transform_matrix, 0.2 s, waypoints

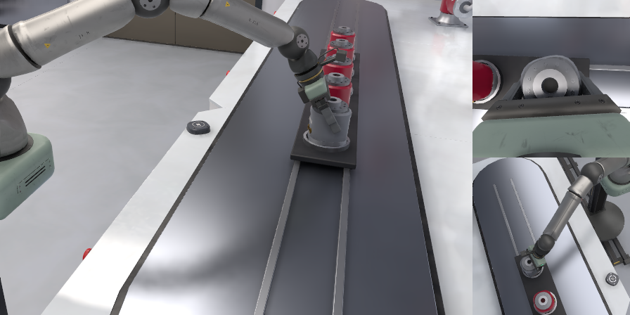R 381 -724 952, 7 -55 -83, -99 -12 0, 97. Base. Camera -829 -706 1451, 87 16 -47, 21 -98 6
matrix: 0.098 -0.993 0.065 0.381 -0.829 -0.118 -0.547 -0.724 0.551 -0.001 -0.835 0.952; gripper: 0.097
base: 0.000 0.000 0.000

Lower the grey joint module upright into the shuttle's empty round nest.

matrix: 0.099 -0.993 0.066 0.381 -0.833 -0.119 -0.541 -0.723 0.545 -0.001 -0.838 0.949; gripper: 0.087
